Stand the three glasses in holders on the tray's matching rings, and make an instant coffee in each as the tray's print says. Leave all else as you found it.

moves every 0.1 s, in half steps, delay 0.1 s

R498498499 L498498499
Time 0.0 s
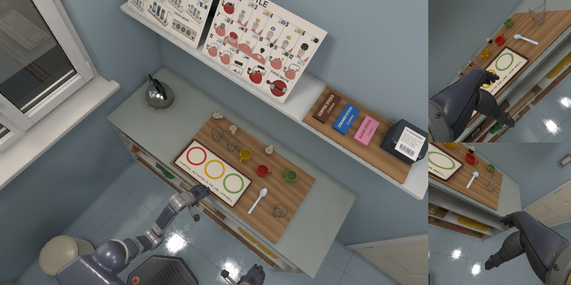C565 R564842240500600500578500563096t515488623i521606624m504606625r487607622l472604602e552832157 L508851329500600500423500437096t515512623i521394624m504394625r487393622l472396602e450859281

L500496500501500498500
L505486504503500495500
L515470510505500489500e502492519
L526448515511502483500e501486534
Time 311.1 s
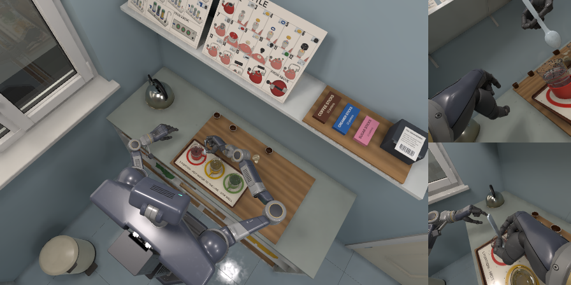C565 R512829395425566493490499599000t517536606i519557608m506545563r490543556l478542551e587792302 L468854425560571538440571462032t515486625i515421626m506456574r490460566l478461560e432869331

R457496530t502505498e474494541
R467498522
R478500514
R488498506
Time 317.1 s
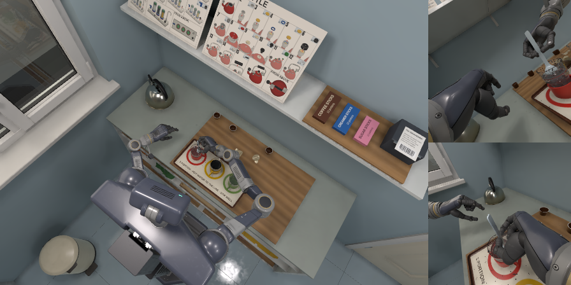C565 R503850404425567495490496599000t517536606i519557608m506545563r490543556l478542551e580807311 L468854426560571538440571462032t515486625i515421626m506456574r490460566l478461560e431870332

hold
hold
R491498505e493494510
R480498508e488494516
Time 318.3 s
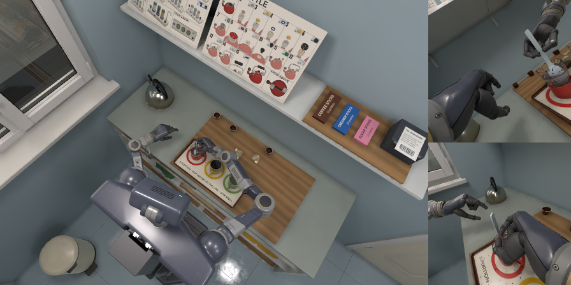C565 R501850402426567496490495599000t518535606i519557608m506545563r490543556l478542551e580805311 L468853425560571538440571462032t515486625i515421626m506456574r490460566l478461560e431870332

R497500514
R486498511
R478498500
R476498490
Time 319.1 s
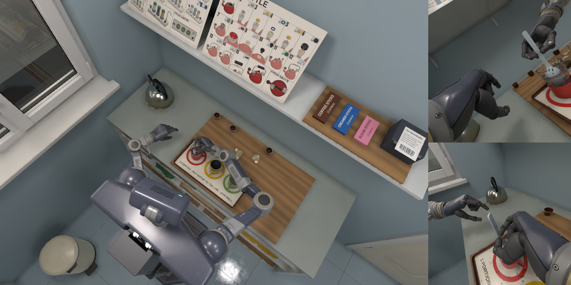C565 R499850403425567496490496599000t518535606i519557608m506545563r490543556l478542551e579806312 L468854425560571538440571462032t515486625i515421626m506456574r490460566l478461560e431870332

R522500504
R514498511
R497498514
R485498513
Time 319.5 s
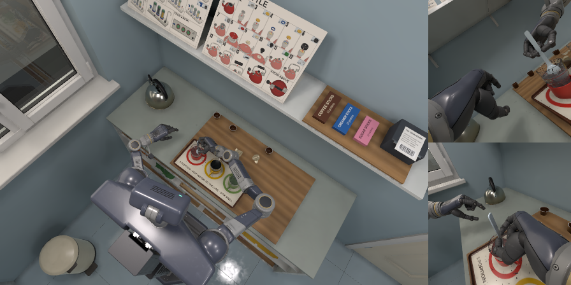C565 R503850403425566496490496599000t518535606i519557608m506545563r490543556l478542551e580806311 L468854425560571538440571462032t515486625i515421626m506456574r490460566l478461560e432870331

R478500500
R476498490
R486498482
R500498478
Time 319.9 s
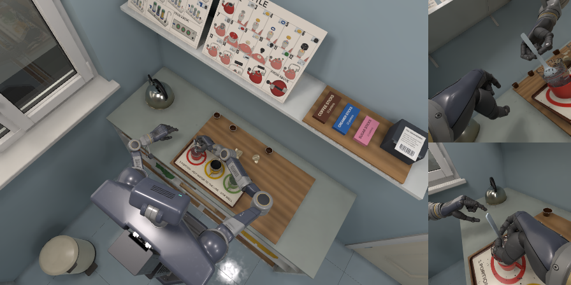C565 R499850405426567495490496599000t518535606i519557608m506545563r490543556l478542551e578806314 L468854426560571538440571462032t515486625i515421626m506456574r490460566l478461560e432870331

R514498485
R523498493
R522500504
R515500514
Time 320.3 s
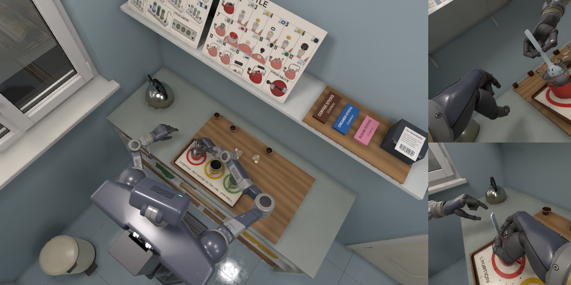C565 R501850402426567496490496599000t518535606i519557608m506545563r490543556l478542551e580806311 L468854425560571538440571462032t515486625i515421626m506456574r490460566l478461560e432870332

R499498515
R484498510e487496518
R475498501e490488515
R478498491
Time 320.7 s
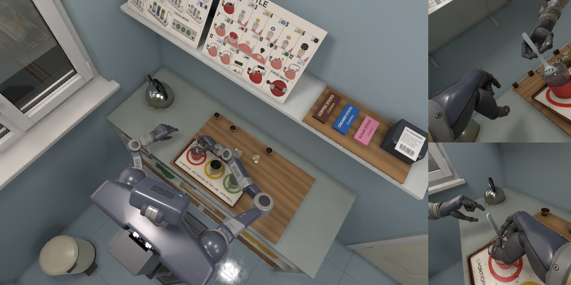C565 R502850405425566495490496599000t518535606i519557608m506545563r490543556l478542551e579807313 L468854426560571538440571462032t515486625i515421626m506456574r490460566l478461560e432869331

R488498483
R500498478
R514498485
R523498493
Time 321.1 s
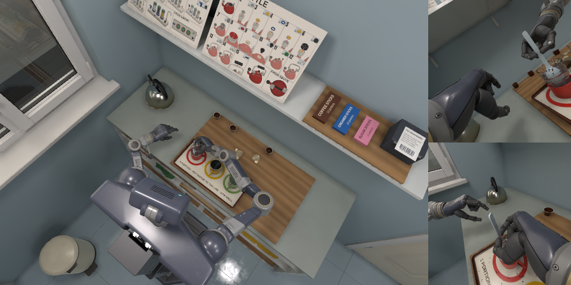C565 R499850403425567496490496599000t518535606i519557608m506545563r490543556l478542551e579805313 L468854426560571538440571462032t515486625i515421626m506456574r490460566l478461560e432870331

R522500504
R516500512
R507498508
Rt499505498i501494497
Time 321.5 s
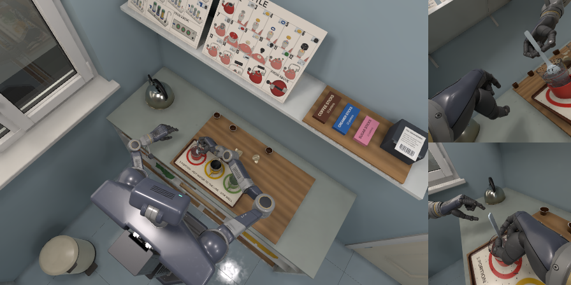C565 R503850404425566496490496599000t518535606i519557608m506545563r490543556l478542551e580807311 L468854425560571538440571462032t515486625i515421626m506456574r490460566l478461560e432870331

hold
hold
R491498505
R482498509
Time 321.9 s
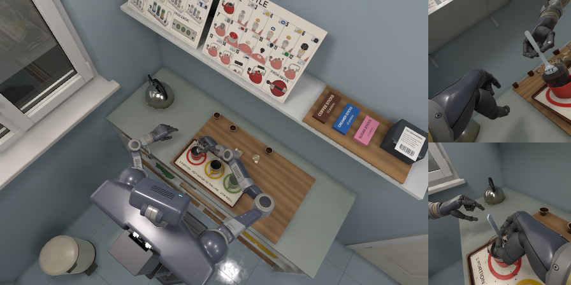C565 R503850404425567496490496599000t517535606i518556608m506545563r490543556l478542551e580807311 L468854425560571538440571462032t515486625i515421626m506456574r490460566l478461560e432870331

R477500502
R476500490
R486498482
R500498478e509490491
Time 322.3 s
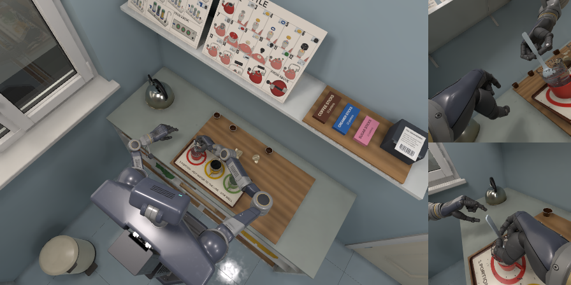C565 R499850405425566495490496599000t517535606i518556608m506545563r490543556l478542551e578806314 L468854426560571538440571462032t515486625i515421626m506456574r490460566l478461560e432870331

R514498485
R523498493
R522500504
R516500512
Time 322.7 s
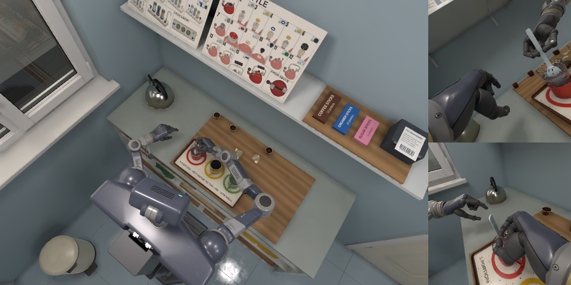C565 R501850402426567496490495599000t517535606i518556608m506545563r490543556l478542551e580805311 L468854425560571538440571462032t515486625i515421626m506456574r490460566l478461560e432869331

R497498514
R485498513
R477498502
R476498490
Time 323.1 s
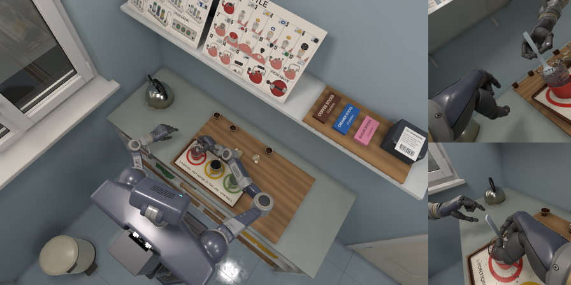C565 R502850405425566495490496599000t517535606i518556608m506545563r490543556l478542551e578807313 L468854426560571538440571462032t515486625i515421626m506456574r490460566l478461560e432869331

R487498480
R500498478
R516498486t502505498i501495497e511498487
R523500493e506504492
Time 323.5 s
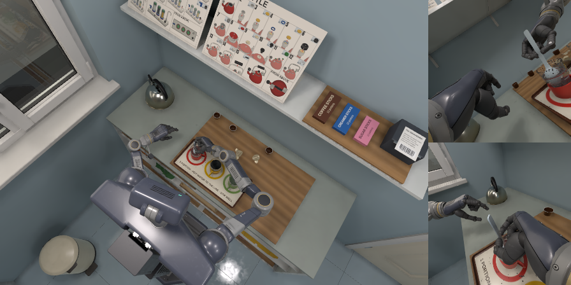C565 R499850402426567496490496599000t517535606i518556608m506545563r490543556l478542551e579806312 L468854425560571538440571462032t515486625i515421626m506456574r490460566l478461560e432869331

R522500504e502508496
R514498513
R497498514
R486498511
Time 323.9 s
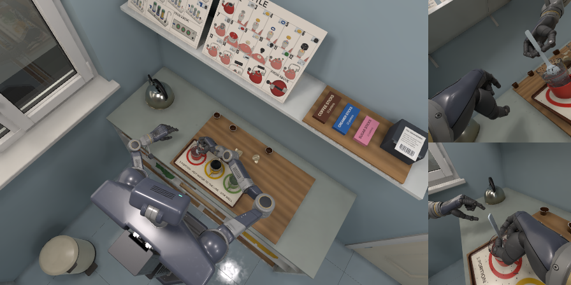C565 R503850404425566496490496599000t518535606i519556608m506545563r490543556l478542551e580806311 L468854425560571538440571462032t515486625i515421626m506456574r490460566l478461560e431870332

R478500500
R478498491
R488498483
R501498480
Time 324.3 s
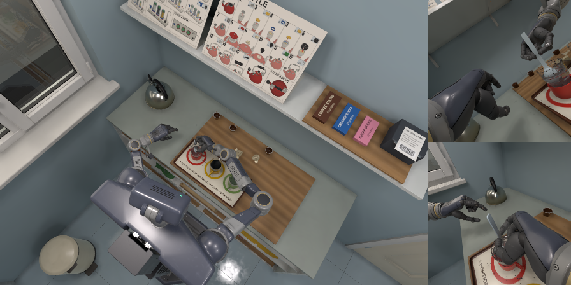C565 R499850405426567495490496599000t518535606i519556608m506545563r490543556l478542551e578806314 L468854426560571538440571462032t515486625i515421626m506456574r490460566l478461560e431870332

R512498488
R516498499
R509500504
R500496504
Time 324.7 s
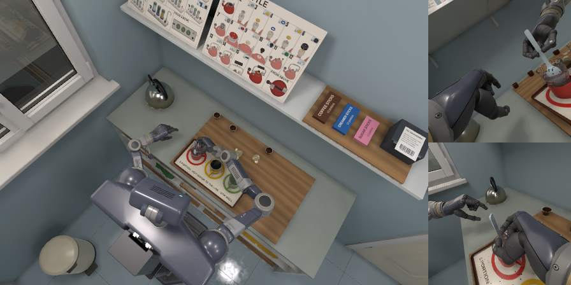C565 R501850403425567496490495599000t518535606i519556608m506545563r490543556l478542551e580806312 L468854425560571538440571462032t515486625i515421626m506456574r490460566l478461560e431870332

R496480500
R499460497e504468502
R500444496e503460504
R499436497e504456500
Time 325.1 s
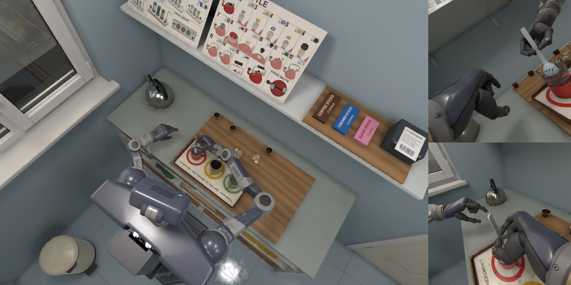C565 R501846404425567496490496599000t518535606i519556608m506545563r490543556l478542551e580803312 L468854426560571538440571462032t515486625i515421626m506456574r490460566l478461560e432870331

R501440498 Le498504504
R499448497
R499458497
R500472496
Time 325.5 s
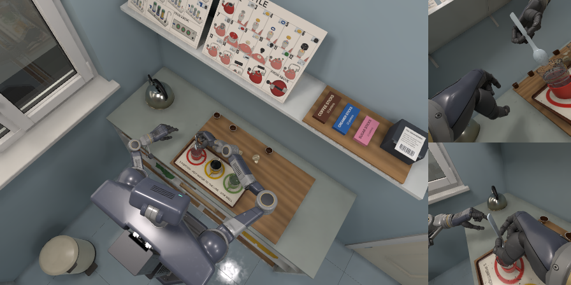C565 R501833404426567496490496599000t518535606i519556608m506545563r490543556l478542551e580793312 L468853426560571538440571462032t515486625i515421626m506456574r490460566l478461560e432870332

R501482498
hold
hold
hold
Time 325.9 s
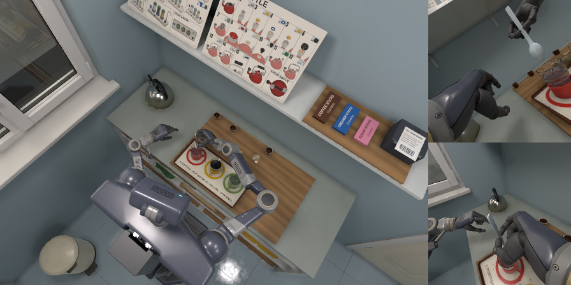C565 R501829404426567496490496599000t518535606i519556608m506545563r490543556l478542551e581791312 L468854425560571538440571462032t515486625i515421626m506456574r490460566l478461560e432870332

R519484480504496491500
R543470463511492481500
R565474445517486470500t500506497e532462444
R581488428521482461500t500507496i501493496e536464426
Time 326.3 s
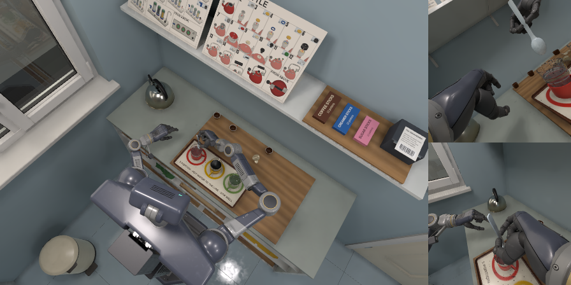C565 R505826400431572496487492599000t518535606i519556608m506545563r490543556l478542551e583788308 L468854426560571538440571462032t515486625i515421626m506456574r490460566l478461560e432870332

R589496421523480458500t501508496i502492496e537474414
R589496421524480456500t501509495i502491495e533482409
R589496421524480456500t501510495i502490494e526482406
R589498421523480458500t502511494i502489493e519488400
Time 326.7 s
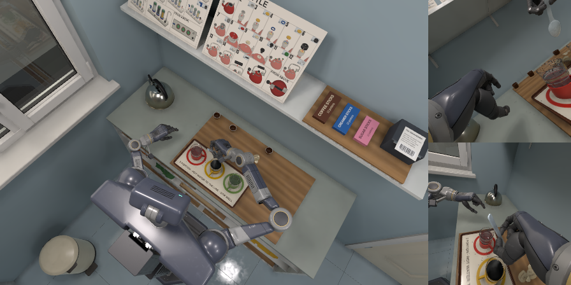C565 R526825384457590503469483594000t517536606i519556608m506545563r490543556l478542551e591781289 L468853425560571538440571462032t515486625i515421626m506456574r490460566l478461560e432869332

R589498423523480458500t502511495i502489494e515504401
R588498420524480456500e511532399
R589498421524482456500e504542395
R589500421523482458500e493538395
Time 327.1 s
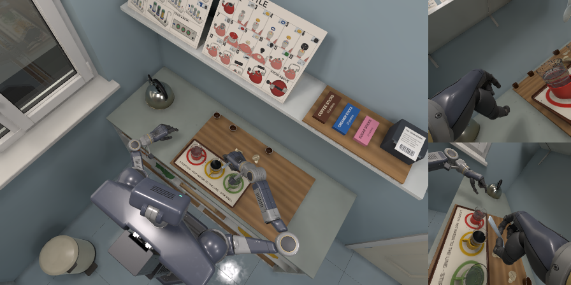C565 R547825367488598516450480584000t517536606i523556608m506545563r490543556l478542551e595782265 L468853425560571538440571462032t515486625i515421626m506456574r490460566l478461560e432870332

R589502421521480457500e484540395
R589508423522480455500e475548397
R581530428522482459500e465562403
R573556436519484465500e458576413
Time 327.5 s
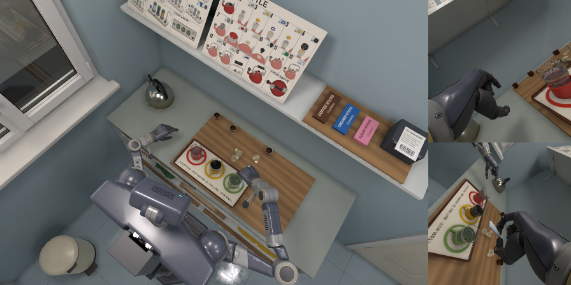C565 R568826351517593534432486572000t516537606i524555608m506545563r490543556l478542551e591792241 L468853425560571538440571462032t515486625i515421626m506456574r490460566l478461560e432869331

R558584450514488471500t504509496e457582437
R542604465510492478500t504508496i496492494e457582455
R531612473508492484500t505509496i497490494e457580466
R528608474508494484500t504510495i498489493e453574473
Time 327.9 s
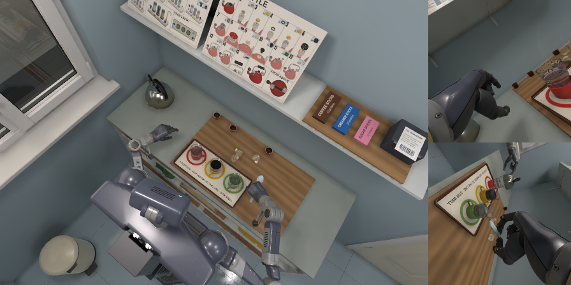C565 R582843340532582547424493564000t517537606i523556608m506545563r490543556l478542551e581810225 L468853425560571538440571462032t515486625i515421626m506456574r490460566l478461560e432870332

R523600476507494486500t503511494e457560479
R519590478505494489500i497489492e465544485
R517580484504496491500e472538493
R510570489502498492500t502509496i499491494
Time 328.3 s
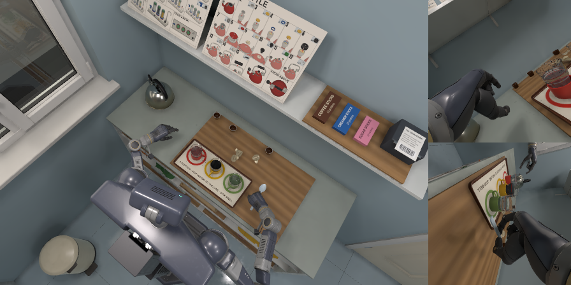C565 R588866335538576553420498560000t519536606i522556608m506545563r490543556l478542551e571824220 L468853425560571538440571462032t515486625i515421626m506456574r490460566l478461560e432869332

R505558494t501510495i502491495
R503548495t500507497i501494497
R500536496500500500500t499505498i500496498
R498524499
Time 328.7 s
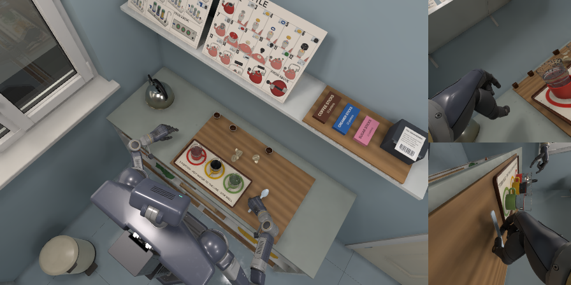C565 R590880333540574554420500560000t520536606i519556608m506545563r490543556l478542551e567832221 L468853425560571538440571462032t515486625i515421626m506456574r490460566l478461560e432870332

R498512499
hold
hold
hold
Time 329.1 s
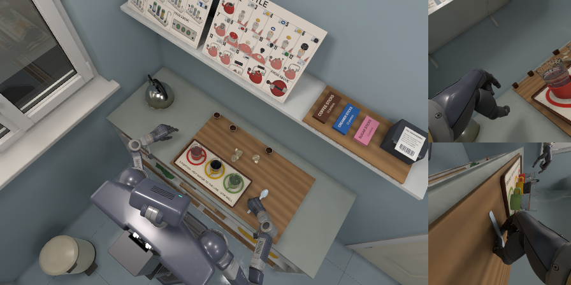C565 R590883333540574554420500560000t519536606i518557608m506545563r490543556l478542551e565834221 L468853425560571538440571462032t515486625i515421626m506456574r490460566l478461560e432870332

hold
R499498502
hold
hold
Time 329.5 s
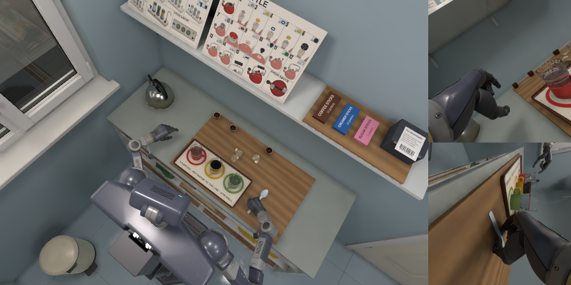C565 R590883333540574554420500560000t519536606i518557608m506545563r490543556l478542551e565834221 L468853425560571538440571462032t515486625i515421626m506456574r490460566l478461560e432870332

R498498499
hold
hold
Rt500502499i500497499 Lt500508500i500492500
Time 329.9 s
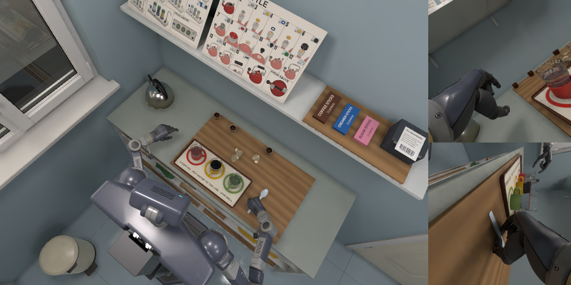C565 R590883333540574554420500560000t519536606i518557608m506545563r490543556l478542551e566834222 L468853425560571538440571462032t515486625i515421626m506456574r490460566l478461560e432870332

Rt500500499i500499500 Lt500516500i500483500
Rt500498500i500501500 Lt500523499i500479499
Rt500497500i500503499 Lt500520498i500481498
Rt500496500i499504499
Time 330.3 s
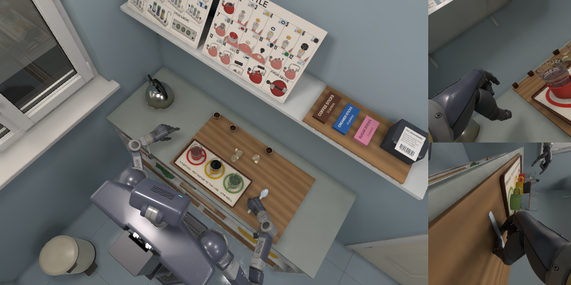C565 R590883333540574554420500560002t519534606i518558609m506545563r490543556l478542551e566834221 L468853425560571538440571462055t515501625i515405626m506456574r490460566l478461560e432870332

Rt500492501i499509499m500499503r500499502l500499501
Rt498487501i498516500m500499507r500497503l500499504
Rt496484507i497522508m500498507r500498506l500499503
Rt497483514i498524518m500499507r500499504l501499505
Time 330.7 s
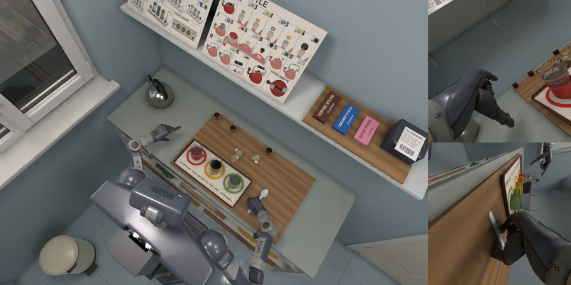C565 R590883333540574554420500560015t519526607i517567607m506544566r490541557l478541552e566834221 L468853425560571538440571462072t515512623i515395624m506456574r490460566l478461560e432870332

Rt497475516i499526515m500500505l500500503
Rt496467508i500526507r500500502l500500503
Rt503471500i503524498r500500502l500500502
Rt505481497i505513497m500500501r500500502
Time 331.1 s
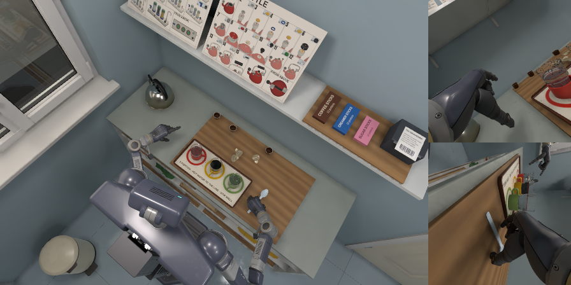C565 R590882333540574554420500560054t510501624i512596625m506543573r490540562l478540557e565834221 L468853425560571538440571462072t515512623i515395624m506456574r490460566l478461560e432870332

Rt507492498i506508498r500500502
Rt508496499i506503500r500500502l501500501
Rt507500500i506500501r500500502
Rt509501500i506498501r500500502l501499501
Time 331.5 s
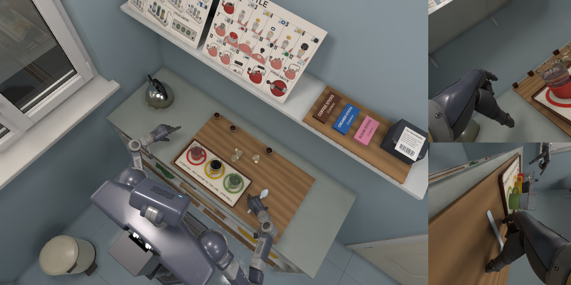C565 R591882333540574554420499560076t513484621i513605623m506543574r490540564l478540558e565834221 L468854425560571538440571462072t515512623i515395624m506456574r490460566l478461560e432870332

Rt507503501i506497501
Rt504505502i506496502
Rt501506502i506494503
Rt504507502i506492503
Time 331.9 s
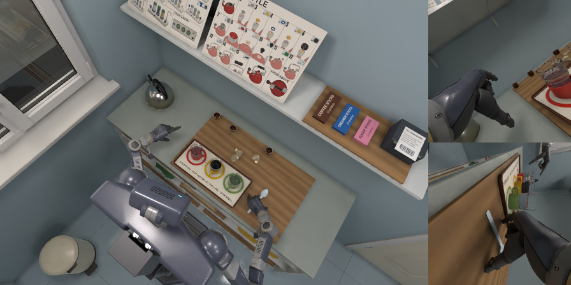C565 R591882334540574555420499560075t515484621i514604623m506543574r490540566l479539560e565834221 L468854425560571538440571462072t515512623i515395624m506456574r490460566l478461560e432870332

Rt502507502i506491503
Rt504506502i506491503
Rt501506502i506490503
Rt504506502i506490503
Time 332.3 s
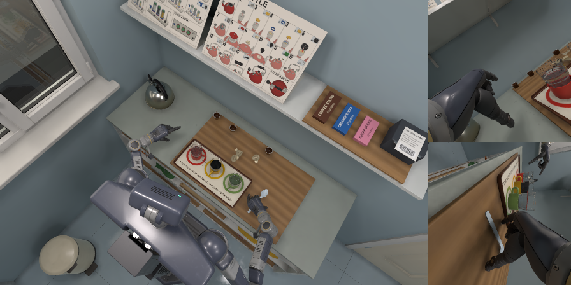C565 R590882334540574555420499560072t515487622i515603624m506543574r490540566l479539560e565834221 L468854425560571538440571462072t515512623i515395624m506456574r490460566l478461560e432870332

Rt502506502i506489503
Rt504505502
Rt502506502i506489503
Rt505506502
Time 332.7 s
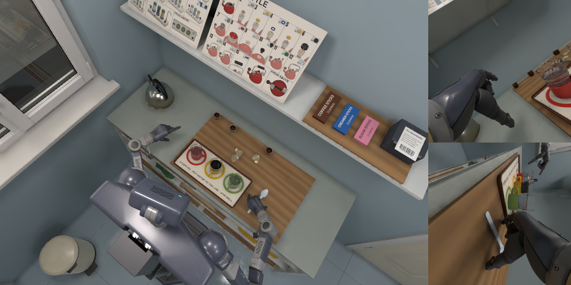C565 R590882334540574555420499560070t514488622i515602625m506543574r490540566l479539560e565834221 L468854425560571538440571462072t515512623i515395624m506456574r490460566l478461560e432870332

hold
Rt506506502
Rt505505501i506490503
Rt504504500
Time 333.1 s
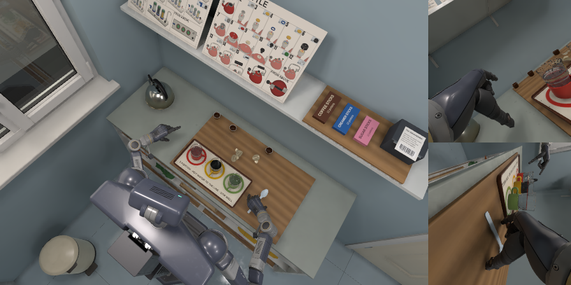C565 R590882334540574555420499560070t514488623i515602625m506543574r490540566l479539560e565834221 L468854425560571538440571462072t515512623i515395624m506456574r490460566l478461560e432870332

hold
hold
Rt505503501
Rt505504501
